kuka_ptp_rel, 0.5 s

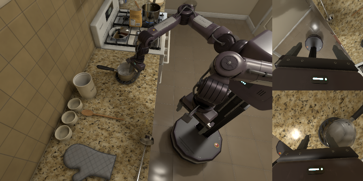R joints 25 96 -37 95 -62 0 87, 436 -562 1035, 28 -6 -96, 9 -99 9, 61. L joints 135 -10 -121 64 -78 57 158, 508 -60 1274, 0 0 -100, 0 -100 0, 110. Torso joints 840. Camera 819 1 1822, -33 -46 -83, -81 59 0

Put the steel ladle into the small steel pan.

R: PTP_REL {A1 3.32, A2 -11.08, A3 4.56, A4 7.25, A5 -4.26, A6 -7.33, A7 0.29}
R: GRIP(110.0)
L: PTP_REL {A1 0.09, A2 0.21, A3 0.30, A4 0.36, A5 -0.04, A6 -0.23, A7 0.21}
